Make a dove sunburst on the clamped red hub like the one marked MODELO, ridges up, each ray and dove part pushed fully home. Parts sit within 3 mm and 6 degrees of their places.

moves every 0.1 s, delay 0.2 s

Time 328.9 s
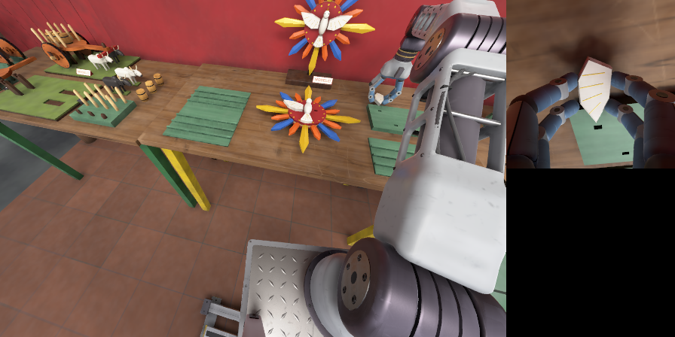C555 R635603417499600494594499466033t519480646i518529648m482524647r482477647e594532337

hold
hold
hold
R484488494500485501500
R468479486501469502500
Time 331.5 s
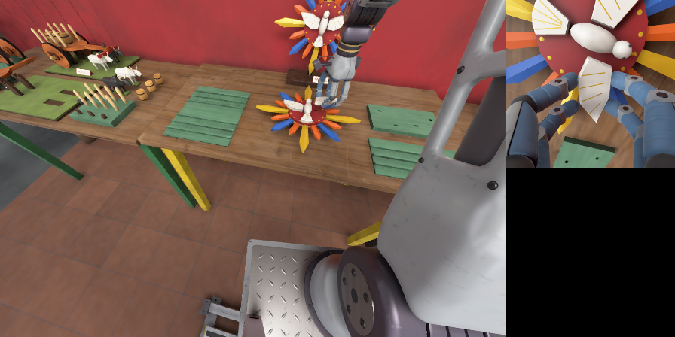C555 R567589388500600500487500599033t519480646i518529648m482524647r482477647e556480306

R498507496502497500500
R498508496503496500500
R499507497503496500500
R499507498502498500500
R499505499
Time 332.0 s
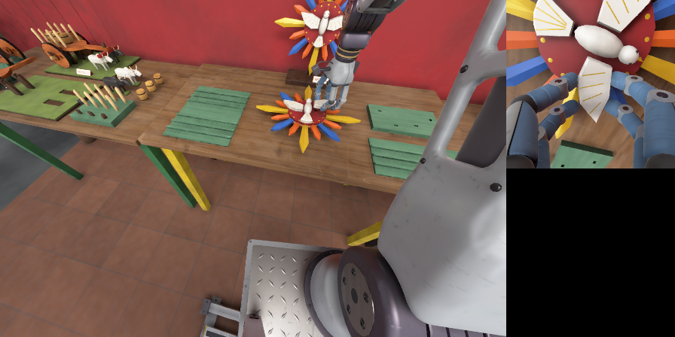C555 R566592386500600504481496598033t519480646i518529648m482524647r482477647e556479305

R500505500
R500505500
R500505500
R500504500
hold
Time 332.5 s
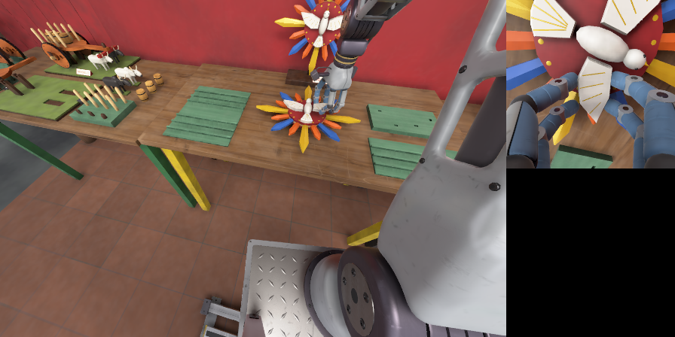C555 R566595386500600504481496598033t519480646i518529648m482524647r482477647e556480306

R500501500
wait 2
Rt500499500i500496499m500499500
Rt500501500i500499500m500499500
Rt500499500i500501500m500501500r500499500
hold
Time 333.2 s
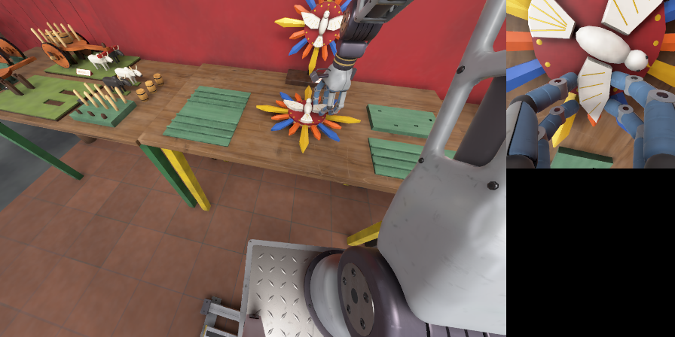C555 R566596386500600504481496598035t519478647i518530648m482524647r482477647e556480306

Ri500501500m500502500r500498500
Rt500499500i500501500m500502500r500498500
Rt500495500i500505500m500505500r500495500
Rt500491500i500507499m500507499r500492500
Rt500489500i500507499m500508499r500491500
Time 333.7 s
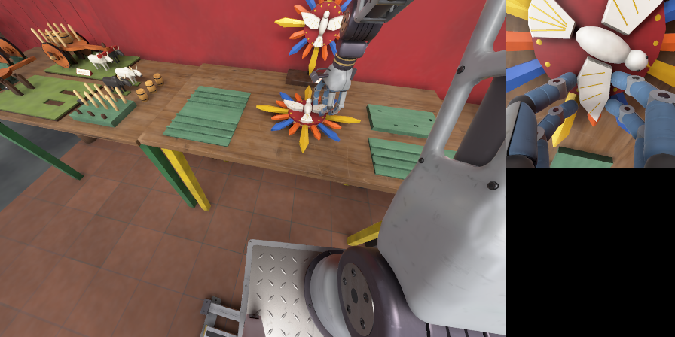C555 R566596386500600504481496598039t519476647i518532648m482527648r482475647e556480306

Ri500503499
Ri500500499m500503500
Ri500498500
Rt499500500i500497500
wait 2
R500497500
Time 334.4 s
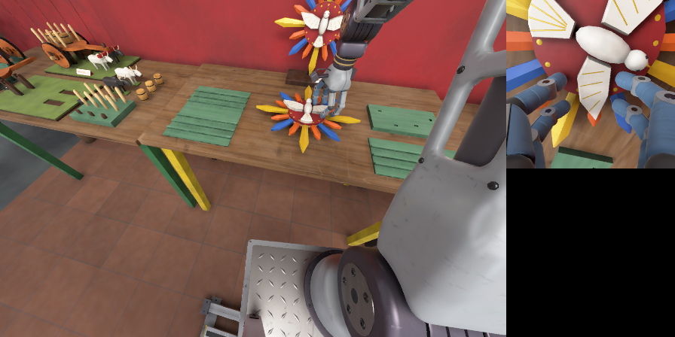C555 R566596386500600504481496598053t518466647i518535647m482535647r482466647e556480306

R500493500
R500490500
R500491498500500499500
R499493488499500494500
R498498479498500489500
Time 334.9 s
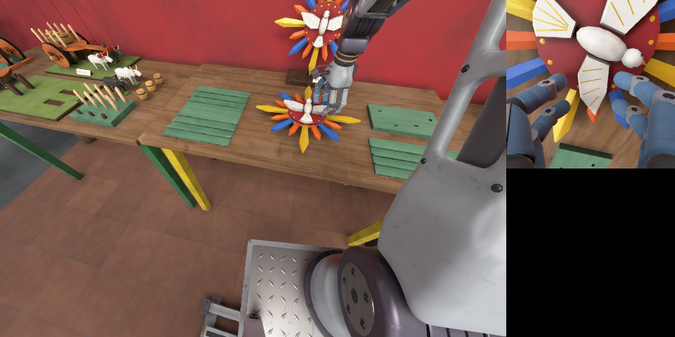C555 R566592386501600504481496598053t518466647i518535647m482535647r482466647e556479304

R498504483498500491500
R500509493
R500509499
R500508500
R500503499
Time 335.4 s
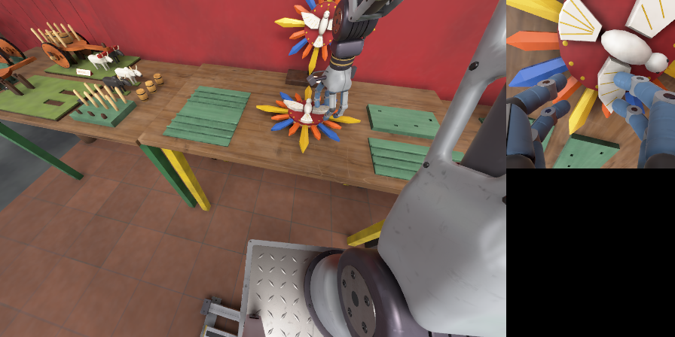C555 R566593380511599503481499598052t518466647i518534646m482535647r482466647e553477301

R500498499
R500497499
hold
hold
hold
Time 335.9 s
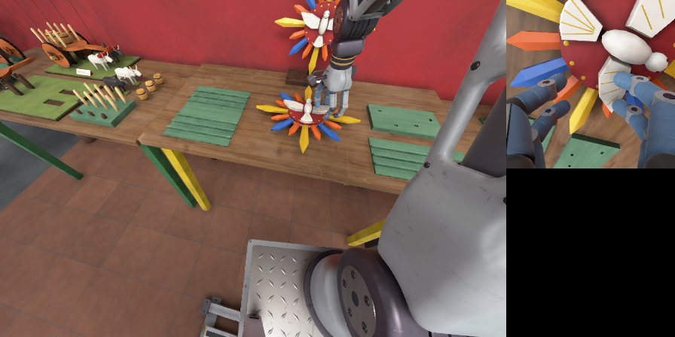C555 R566592380511599502481500598052t518466647i518534647m482535647r482466647e553477301

R500486500t500504500i500496500m500496500r500504500
R500470500500500501500t500504499i500495499m500495499r500505499
R497454501499500503500t500510498i500486497m500486497r500514497
R493447502499500504500t500501500i500499500m500498500r500501500
R481446504499500505500m500502501
R468452506499500505500
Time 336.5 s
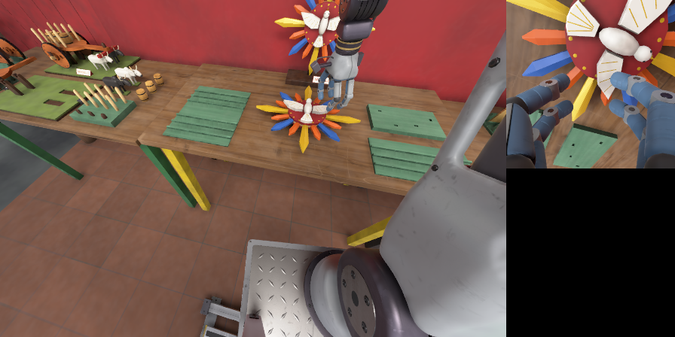C555 R564575380508600502481500598036t518473646i518525645m482525645r482475645e553473294

R459460508499500505500
R457468509499500505500
R466492507
R480513504
R492515502
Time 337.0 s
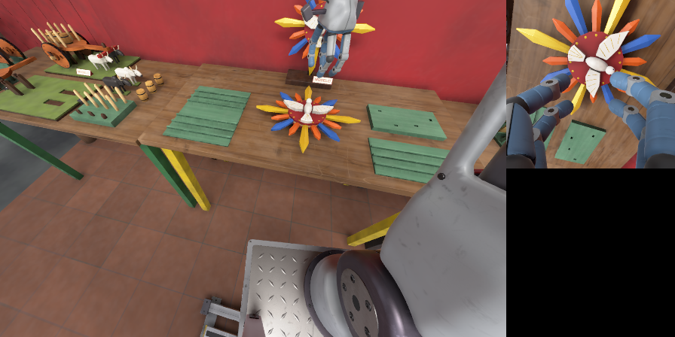C555 R545557384500600500481500598044t518470647i518530647m482530647r482470647e548472292

R498505501
hold
hold
hold
hold
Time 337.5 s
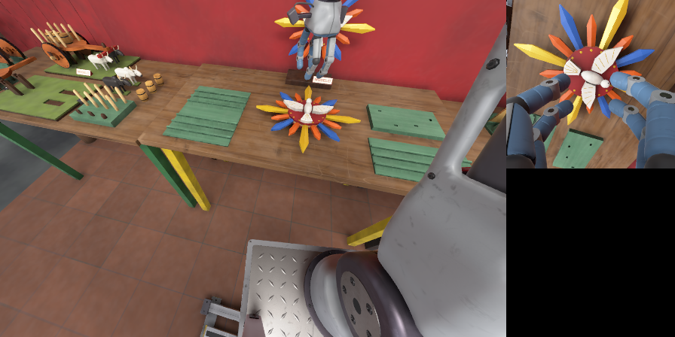C555 R543561385500600500481500598044t518470647i518530647m482530647r482470647e547473293

hold
hold
hold
hold
hold
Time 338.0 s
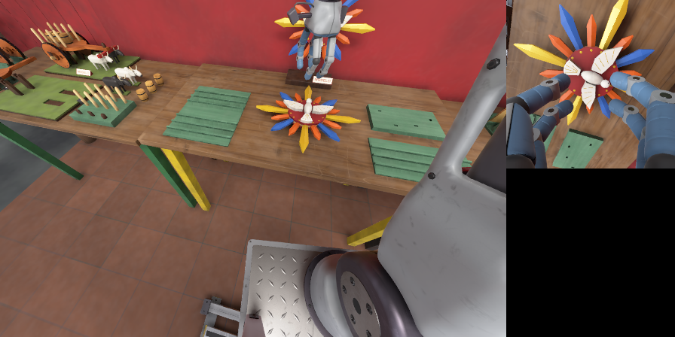C555 R543561385500600500481500598044t518470647i518530647m482530647r482470647e547473293

done
